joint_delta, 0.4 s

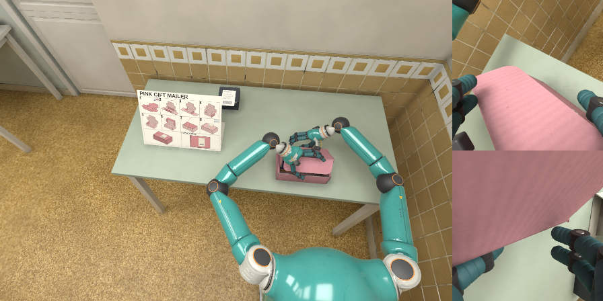R joints 117 40 -64 54 116 -71 -52, 672 33 85, 2 66 -75, 2 75 66, 50, tips 0 -34 146, 12 33 147, -12 33 147. L joints 101 57 -45 92 126 -71 -14, 513 -9 151, -22 -81 -54, -45 57 -69, 106, tips 0 62 145, 12 -61 147, -12 -62 146. Torso joints 314. Base. Camera -15 303 1174, 51 6 -86, 6 -100 -3

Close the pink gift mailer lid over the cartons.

R500500500500500501501500t500500500i500500500m500501500 L494496498491470513474499t500500501i500499500m500502501
